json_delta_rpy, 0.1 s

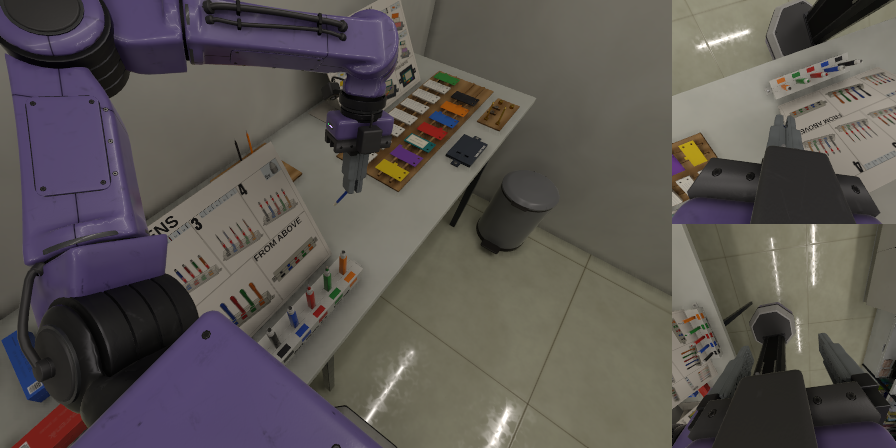R 380 -188 416, 0 0 -100, 0 -100 0, 94. L 441 248 257, -27 -10 -96, -82 55 17, 4. Base. Head 36 54. Camera 109 42 672, 47 35 -81, 59 -81 0

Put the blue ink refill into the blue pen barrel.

{"left": {"position": {"x": -28.1, "y": -6.8, "z": 0.7}, "rotation": {"roll": -3.3, "pitch": 2.0, "yaw": -6.5}, "grip": 0.01}}
